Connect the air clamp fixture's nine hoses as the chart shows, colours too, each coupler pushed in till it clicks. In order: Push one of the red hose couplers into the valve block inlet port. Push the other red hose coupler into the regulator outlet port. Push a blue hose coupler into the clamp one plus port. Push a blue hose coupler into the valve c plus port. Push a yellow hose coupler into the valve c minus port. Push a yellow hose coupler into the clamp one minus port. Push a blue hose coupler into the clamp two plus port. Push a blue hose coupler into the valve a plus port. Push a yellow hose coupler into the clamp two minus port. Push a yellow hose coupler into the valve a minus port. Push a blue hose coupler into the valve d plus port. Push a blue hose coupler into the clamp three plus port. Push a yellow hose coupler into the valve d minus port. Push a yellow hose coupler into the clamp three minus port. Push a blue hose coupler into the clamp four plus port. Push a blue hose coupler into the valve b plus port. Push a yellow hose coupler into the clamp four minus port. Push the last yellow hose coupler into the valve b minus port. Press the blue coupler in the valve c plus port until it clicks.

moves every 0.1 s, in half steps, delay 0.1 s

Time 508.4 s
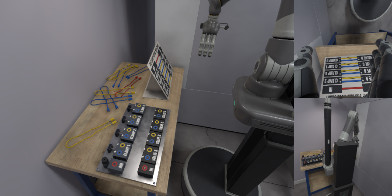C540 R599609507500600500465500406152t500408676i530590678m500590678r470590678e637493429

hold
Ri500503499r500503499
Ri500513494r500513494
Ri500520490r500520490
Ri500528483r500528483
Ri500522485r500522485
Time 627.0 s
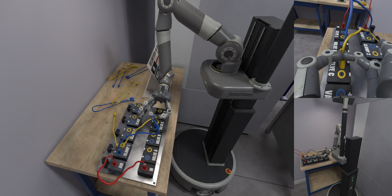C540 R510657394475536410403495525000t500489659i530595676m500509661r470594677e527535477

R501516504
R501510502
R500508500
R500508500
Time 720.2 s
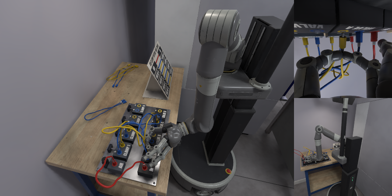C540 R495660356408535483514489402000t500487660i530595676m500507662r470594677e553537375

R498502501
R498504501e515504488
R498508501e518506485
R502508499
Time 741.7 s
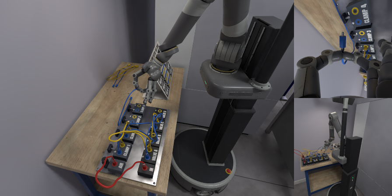C540 R485634428441578479567532433000t500488660i530595676m500508661r470594676e572497413

R542506469485478469500
R540512469490480465500
R540516467494482464500
R546530463498484458500
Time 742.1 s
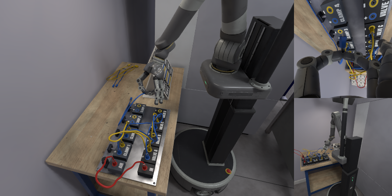C540 R496635420465586463581509443000t500488660i530595676m500508661r470594676e572494422

R552540461498486458500
R545540465492490471500
R536532475481494488500
R524522490466500505500
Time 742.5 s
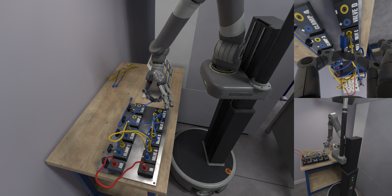C540 R507643412490590457585486450000t500488660i530595676m500508661r470594676e565499417

R512512498456506519500
R505508502454510526500e416538546
R503508503455510528500
R501514504459508527500
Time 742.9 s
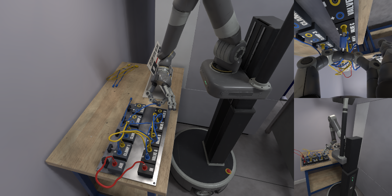C540 R510646410477570433585482451000t500488660i530595676m500508661r470594676e551505424

R499520504464508523500
R497530499472506516500
R496538495482504510500
R496540495
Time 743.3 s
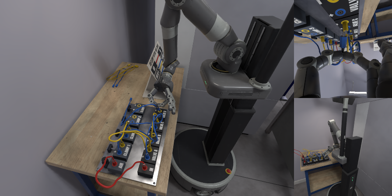C540 R510650410465549420585482451000t500488660i530595676m500508661r470594676e531520436

R497538497497502503500
R497526499
R498514501
R500506500
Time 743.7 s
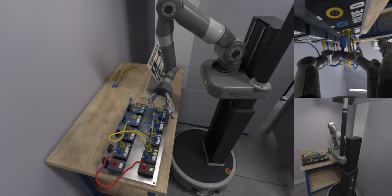C540 R509657409463546419585482451000t500488660i530595676m500508661r470594676e523530440

hold
hold
hold
R499506504
R499512509
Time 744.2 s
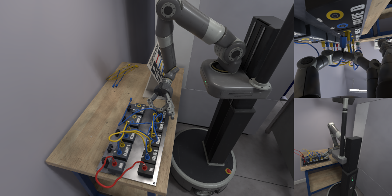C540 R509658409463546419585483451000t500488660i530595676m500508661r470594676e522531440

R498512507
R501508504
R503508501
R500508500
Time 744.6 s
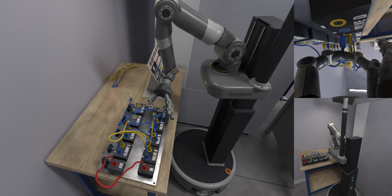C540 R510660410463546419585483451000t500488660i530595676m500508661r470594676e520534441

R498506501
R501506502t500518487i500499500m500474481
R510502505m500473480e497506497
R517500511t500519486m500472479
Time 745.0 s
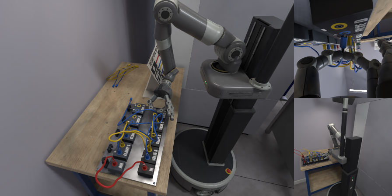C540 R509661410463546419585483451000t500488660i530594677m500508661r470594676e520535441

R522502516i500501500
R520506516
R515512512
R507518502
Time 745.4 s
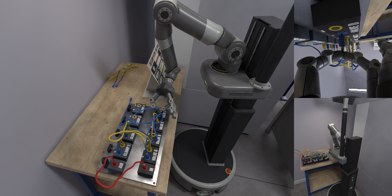C540 R513661413463546419586483451000t500488660i530595676m500508661r470594676e519535443

R502520499
R500516500
R500516500501500497500
hold
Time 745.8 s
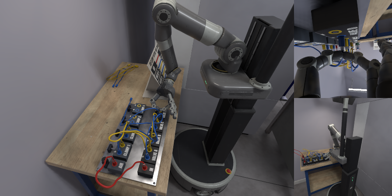C540 R514662413463545419586484451000t500488659i530595677m500509661r470594676e518537443

hold
Rt500517488i500503498m500475482r500503499
Rt500506494i500514492m500489491r500514493
Rt500493497i500524486m500506497r500521488
Rt500488499i500521487m500512499r500526483
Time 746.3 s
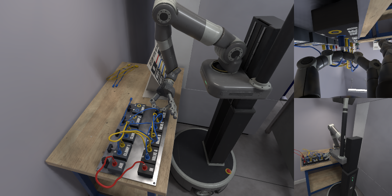C540 R514662413463546419586484452000t500489659i530599674m500509661r470598675e518537443

Rt500487501i500516489m500513501r500518487
Ri500509492m500510502r500510492
Rt500496501m500503501r500503497
Ri500503497
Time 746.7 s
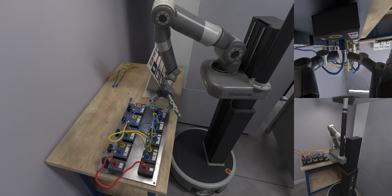C540 R513664413463546419586483451020t500477658i530622659m500521660r470623659e518539443

Ri500503497r500502498
Ri500503497r500503497
Ri500503497r500504496
Ri500503497
Ri500503497
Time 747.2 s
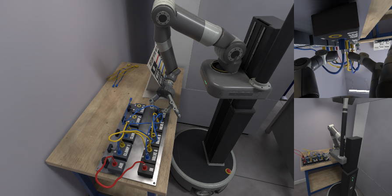C540 R513664413463546419586483451022t500476658i530619662m500521660r470622659e518539443

hold
R502498506i500503497
R506492511i500503497
R508482518i500503497
R512474528i500503497
R502470535
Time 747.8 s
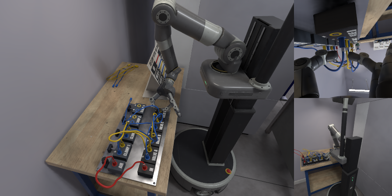C540 R515662415463546419585483451022t500476658i530617664m500521660r470622659e519537444

R488468538i500505496
R469460532506496498500
R457452523511492496500i500505496
R463438510519488493500i500505496e568416434
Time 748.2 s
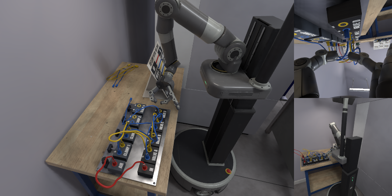C540 R512654423464548420586483452022t500476658i530619662m500521660r470622659e524528446

R476426504528484488500i500504496
R487418498531482487500
R494416496532480489500i500504496
R495416498535480490500
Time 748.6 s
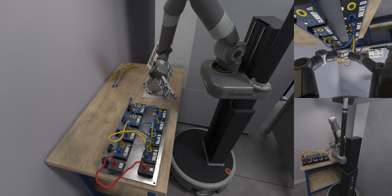C540 R507639425477564427590485459022t500476658i530621660m500521660r470622659e544508432

R488412502537480490500
R479408507539478491500e609452492
R460420524539478491500
R438440540535482492500i500505496
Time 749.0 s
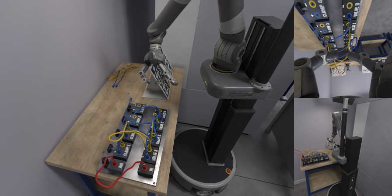C540 R505620426492583445594488469022t500476658i530621660m500521660r470622659e570494428

R419466553532484493500
R410488563528484495500i500503497
R405502567528486497500
R405510569529486498500
